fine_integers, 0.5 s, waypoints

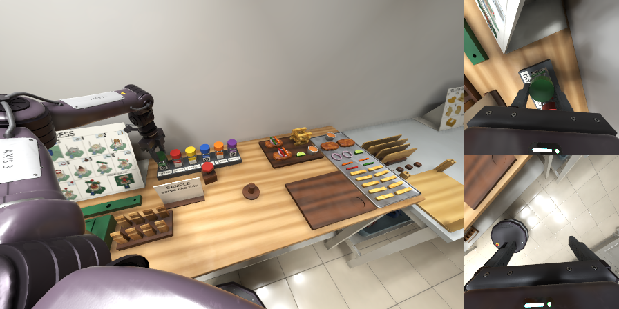R 362 -506 269, 0 0 -100, 0 -100 0, 110. L 495 521 110, 0 -1 -100, 99 16 -1, 47. Base. Head 20 44. Camera 131 27 620, 67 25 -70, 34 -94 0
36217,-50646,26851,-31396,6,39,11000,49547,52089,10959,20325,23948,-120,4663,0,0,0,3518,7752

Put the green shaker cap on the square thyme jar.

36172,-50645,26814,-31394,-1,28,11000,49599,52241,10828,20367,23946,17,6164,-4,18,-1,3513,7752
